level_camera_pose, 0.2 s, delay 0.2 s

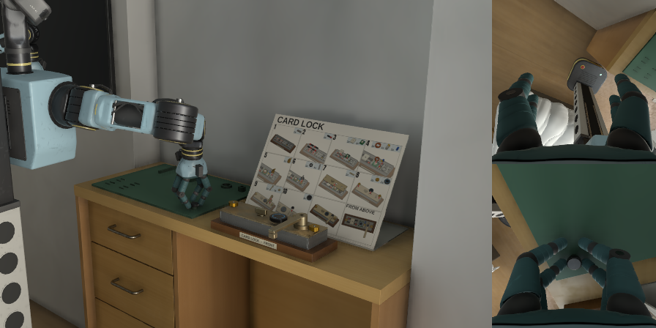R -156 585 1672, -4 100 8, 84 0 55, 14, tips 19 -17 130, 19 14 130, -19 19 131, -19 -19 131. L -701 356 1999, 0 100 0, 98 0 -21, 112, tips 19 66 131, 19 -66 131, -19 -66 131, -19 66 131. Base. Camera 613, 0 27 96, 100 0 0
R461646668496600508584500555014t500500500i500500500m500500500r500500500 L325589750500600500598500479112t500500500i500500500m500500500r500500500 B500500500

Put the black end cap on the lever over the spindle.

R461642668496600508584500555014m500497500r500502500
